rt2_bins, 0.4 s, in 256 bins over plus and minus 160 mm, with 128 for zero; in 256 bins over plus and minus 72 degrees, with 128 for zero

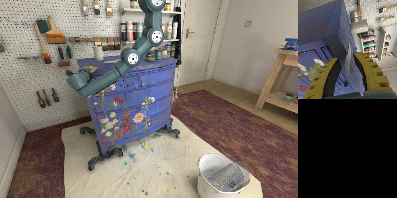R 289 -263 854, -44 -89 -9, -4 -8 100, 31. Base. Camera 401 667 1119, -44 -76 -47, -87 50 1

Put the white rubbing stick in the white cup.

0 128 126 128 128 128 128 255 128 128 128
